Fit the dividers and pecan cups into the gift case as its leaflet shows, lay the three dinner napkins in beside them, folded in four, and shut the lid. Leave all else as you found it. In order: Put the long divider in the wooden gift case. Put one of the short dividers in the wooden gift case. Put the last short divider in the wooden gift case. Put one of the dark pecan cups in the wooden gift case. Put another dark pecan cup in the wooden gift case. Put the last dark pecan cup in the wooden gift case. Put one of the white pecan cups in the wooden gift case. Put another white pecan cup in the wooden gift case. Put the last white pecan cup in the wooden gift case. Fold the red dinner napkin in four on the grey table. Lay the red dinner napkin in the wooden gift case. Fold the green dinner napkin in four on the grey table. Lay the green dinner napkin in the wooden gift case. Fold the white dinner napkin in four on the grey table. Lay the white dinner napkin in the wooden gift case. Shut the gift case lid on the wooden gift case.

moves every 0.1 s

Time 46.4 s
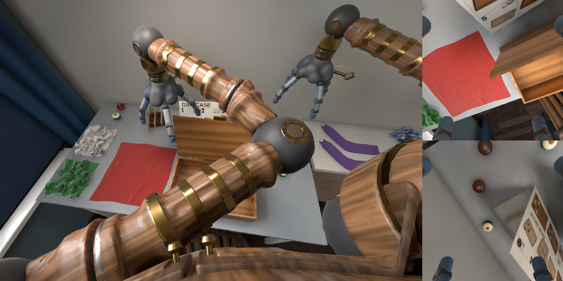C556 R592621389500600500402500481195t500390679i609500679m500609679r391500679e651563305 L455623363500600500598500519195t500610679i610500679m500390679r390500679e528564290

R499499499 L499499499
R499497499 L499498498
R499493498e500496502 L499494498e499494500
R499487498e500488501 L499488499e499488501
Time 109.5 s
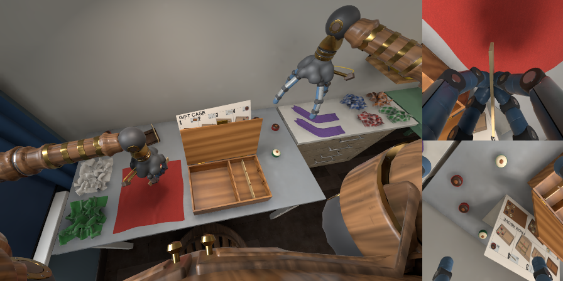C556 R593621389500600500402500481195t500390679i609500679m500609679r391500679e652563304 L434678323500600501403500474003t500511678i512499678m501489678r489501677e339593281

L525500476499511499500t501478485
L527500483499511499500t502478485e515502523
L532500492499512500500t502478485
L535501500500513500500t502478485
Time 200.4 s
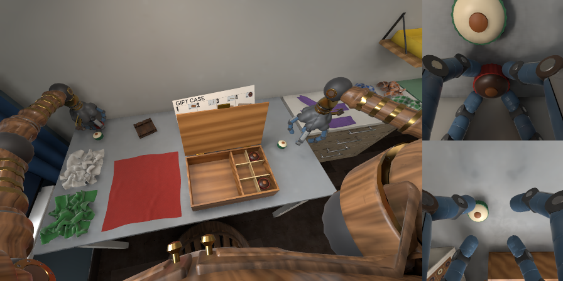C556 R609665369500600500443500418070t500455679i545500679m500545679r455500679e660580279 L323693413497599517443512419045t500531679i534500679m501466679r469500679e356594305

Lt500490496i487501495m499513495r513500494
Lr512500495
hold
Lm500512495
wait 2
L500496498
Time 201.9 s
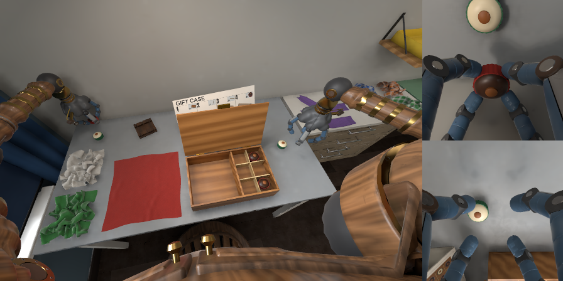C556 R609665369500600500443500418070t500455679i545500679m500545679r455500679e660580279 L325676409496598517443512419044t500530679i533500679m500467678r469500679e346586296

L521480478499500499500e483491480
L526486474498500499500e485495478
L529489472498500500500e486494478
L531491471498500500500e488495481
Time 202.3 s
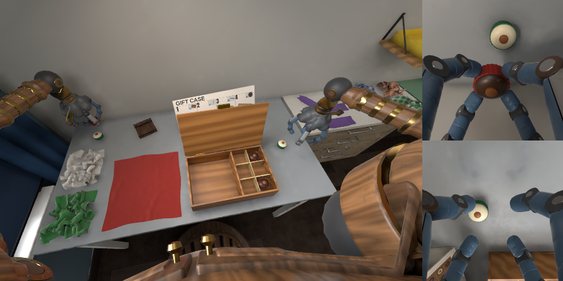C556 R609665369500600500443500418070t500455679i545500679m500545679r455500679e660580279 L336669399495599516443510419044t500530679i533500679m500467678r469500679e337582284

L531491471498500499500e490496483
L531491471498500499500e492496486
L531491471497500499500e493496486
L530491471e494496488
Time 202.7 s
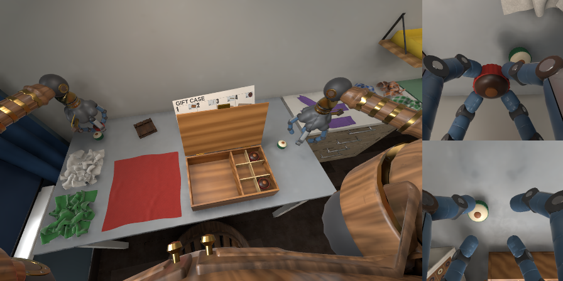C556 R609665369500600500443500418070t500455679i545500679m500545679r455500679e660580279 L349665386495599514443508418044t500530679i533500679m500467678r469500679e332579275

L530492471498500499500e495496490
L531491471498500499500e496495492
L531491471497500499500
L531491472
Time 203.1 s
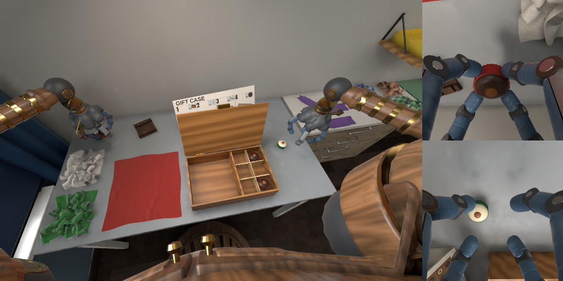C556 R609665369500600500443500418070t500455679i545500679m500545679r455500679e660580280 L363662374495599511443507418044t500530679i533500679m500467678r469500679e329577269

L531491471498500500500
L531492472498500500500e498496496
L531493472497500499500e499496499
L533496473e500498501
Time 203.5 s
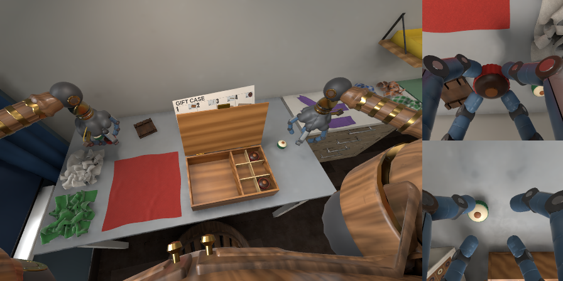C556 R609665370500600500443500418070t500455679i545500679m500545679r455500679e660580280 L377658361495599509443504418044t500530679i533500679m500467678r469500679e328575265

L534498475
L535499475
L535500475
L535500475
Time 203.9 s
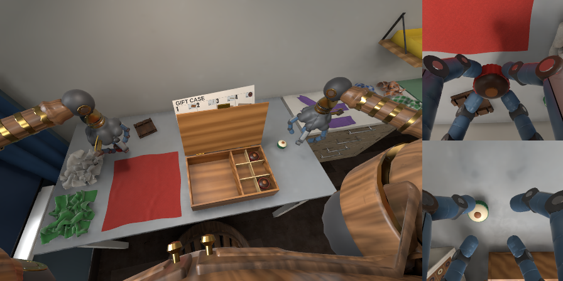C556 R608665370500600500443500418070t500455679i545500679m500545679r455500679e660580280 L392658350495600509443504418044t500530679i533500679m500467678r469500679e328576265

L535500476
L535500475e505505511
L534500475e505502513
L534500475500501500500e507506515
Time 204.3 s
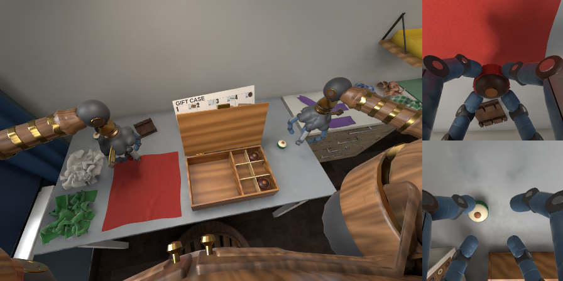C556 R608665370500600500443500418070t500455679i545500679m500545679r455500679e660580280 L408658339495600508443504418044t500530679i533500679m500467678r469500679e330578269

L534499475e508509516
L534499475e510508519
L534500475
L535500475
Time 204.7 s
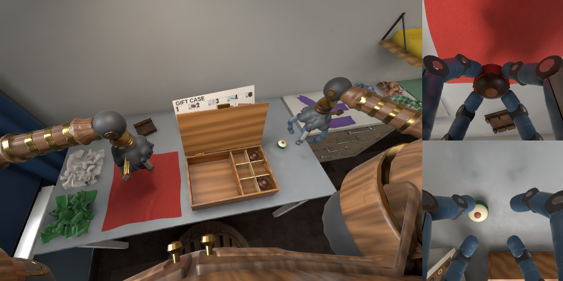C556 R608665370500600500443500418070t500455679i545500679m500545679r455500679e660580280 L423658329495599509443504418044t500530679i533500679m500467678r469500679e333582277

L535500476
L534500477
L535500480
L537500488
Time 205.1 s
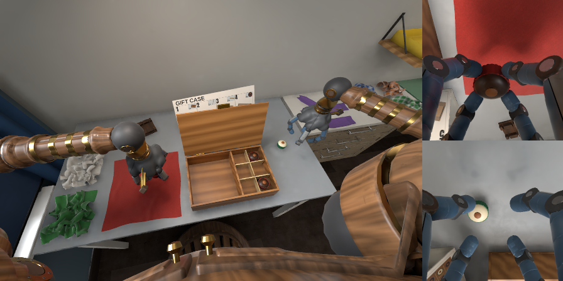C556 R608665370500600500443500418070t500455679i545500679m500545679r455500679e659580280 L437658320495599509443504418044t500530679i533500679m500467678r469500679e341588289

L539501496e532511540
L540502502i488500495m501511496e536509541
L541502504e538511538
L542501504e540511535
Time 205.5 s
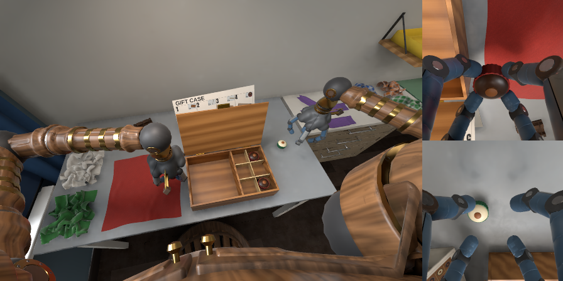C556 R608665370500600500443500418070t500455679i545500679m500545679r455500679e659580280 L457659319495600508443503418044t500530679i533500679m501467679r469500679e357593307

L541501504e540505534
L541502504e540487537
L541501505e541486534
L541501505e541498526
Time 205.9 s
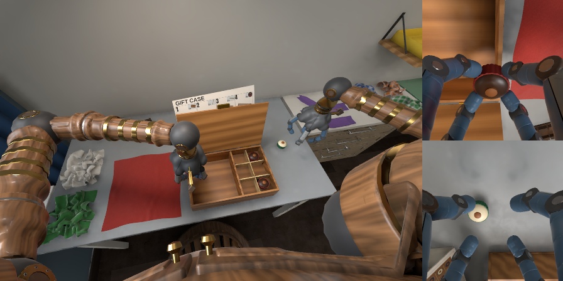C556 R608665369500600500443500418070t500455679i545500679m500545679r455500679e659580280 L476660321494599508443503418044t500530679i533500679m501467679r469500679e376591323

L541502504e541506521
L540501504e541507518
L540501504e541505516
L541501504e541502515
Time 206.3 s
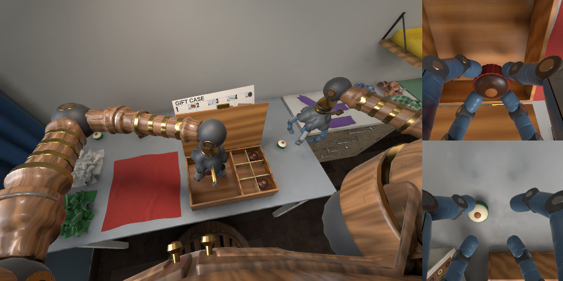C556 R608665369500600500443500418070t500455679i545500679m500545679r455500679e659580280 L495661324494600508443503418044t500530679i533499679m501467679r469500679e395593331

L541501504e542502513
L541501505e541503510
L540502505e540502508
L540502505e540501507
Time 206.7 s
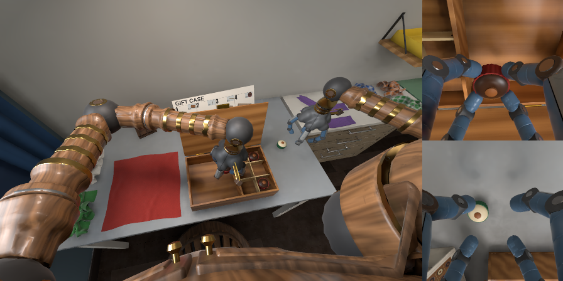C556 R608665369500600500443500418070t500455679i545500679m500545679r455500679e659580279 L511662326494600508443503418044t500530679i533499679m501467679r469500679e414594336

L540502506e540501505
L537503506e537501503
L533504505e532502501
L524508503e524502500
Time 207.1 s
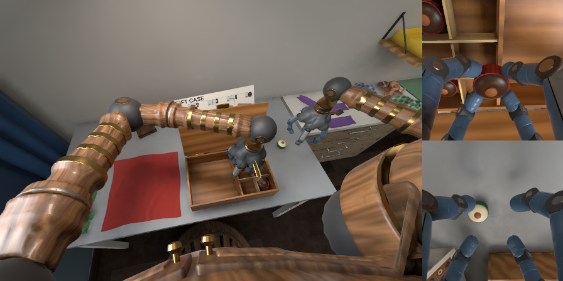C556 R608665369500600500443500418070t500455679i545500679m500545679r455500679e659580280 L530664329494600507443503418044t500530679i533499679m501467679r469500679e431594338

L515511502
L507513501
L502512500
L500509499
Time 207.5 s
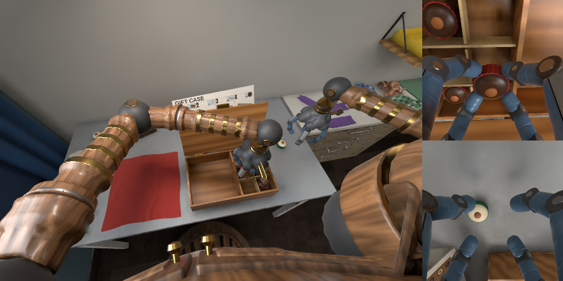C556 R607665369500600500443500418070t500455679i545500679m500545679r455500679e659580280 L535669330494600508443503418044t500530679i533499679m501467679r469500679e435596337

L500505499
hold
hold
Lm500512495r511502495
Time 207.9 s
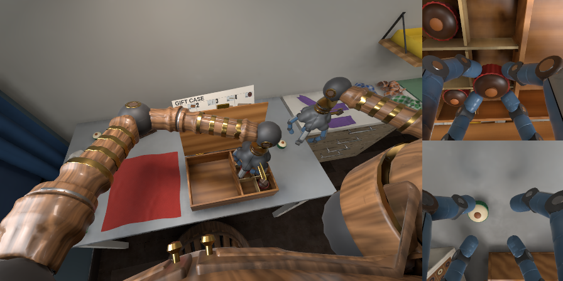C556 R608665369500600500443500418070t500455679i545500679m500545679r455500679e659580280 L535671330495600508443504418044t500530679i533499679m501467679r469500679e435597337

hold
hold
hold
L498499499
hold
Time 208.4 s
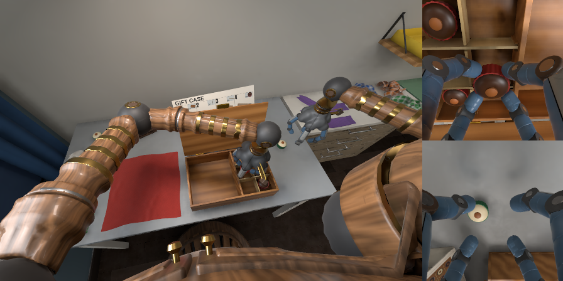C556 R608665369500600500443500418070t500455679i545500679m500545679r455500679e659580280 L535671330495600508443504418044t500530679i533499679m500467678r469501679e435597337

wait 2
L499500498
L499502498
L499504498
L499505498
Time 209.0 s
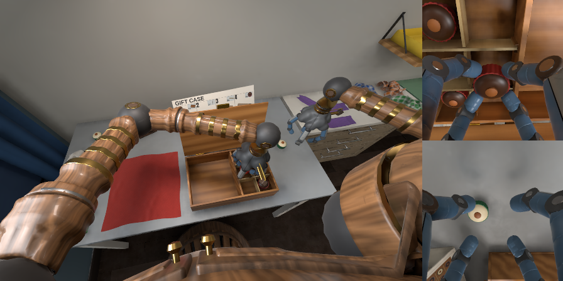C556 R608665369500600500443500418070t500455679i545500679m500545679r455500679e659580280 L535672330495600508443504418044t500530679i533499679m500467678r469501679e435598337

L499507498t501491496i487500495r511500496
L499508498
L499508498
L499508499
